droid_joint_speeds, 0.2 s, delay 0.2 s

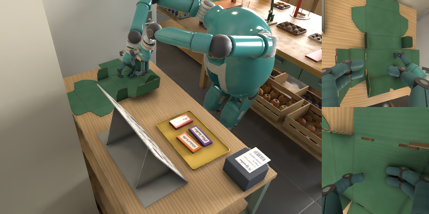R joints 111 63 -109 95 -90 45 38, 588 -204 13, 34 11 -93, -88 -31 -36, 44, tips 0 -31 130, 12 30 131, -12 30 130. L joints 117 37 -85 77 -82 64 -20, 591 -49 156, 30 -28 -91, 3 -95 30, 44, tips 0 31 130, 12 -30 131, -12 -31 131. Torso joints 455. Base. Camera 1040 992 888, -38 -66 -65, -87 48 2

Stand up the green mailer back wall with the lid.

[0.00, 0.00, 0.00, 0.00, 0.00, 0.00, 0.00, 0.58, 0.000, 0.000, 0.000, 0.000, 0.009, 0.000, 0.000, 0.000, 0.000, -0.13, -0.34, -0.09, -0.64, -0.29, -0.31, -0.20, 0.65, 0.000, 0.000, 0.000, 0.000, 0.000, 0.000, 0.000, 0.000, 0.000, 0.000, 0.000, 0.000, 0.00]
